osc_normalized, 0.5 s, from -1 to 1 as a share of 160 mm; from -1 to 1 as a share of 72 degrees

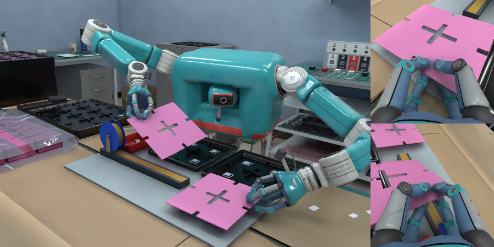R 500 -85 907, 66 57 -49, 42 -82 -38, 8, tips 0 -11 122, 9 0 123, 0 10 122, -7 0 123. L 584 319 788, 40 -79 -46, -50 -61 62, 7, tips 0 11 122, 12 0 123, 0 -9 123, -10 0 122. Base. Camera 1293 535 1219, -82 -48 -31, -51 86 2

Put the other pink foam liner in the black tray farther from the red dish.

[0.000, 0.000, 0.000, 0.000, 0.000, 0.000, 1.00, 0.000, 0.000, 0.000, 0.000, 0.000, 0.000, 0.000, 0.000, 0.000, 0.000, 0.000, 0.000, 0.001, 0.015, 0.219, -0.081, -0.129, -0.018, 1.00, 0.000, 0.000, 0.000, 0.017, 0.000, 0.008, 0.000, -0.011, 0.007, -0.008, 0.000, 0.005, 0.000, 0.000, 0.000]
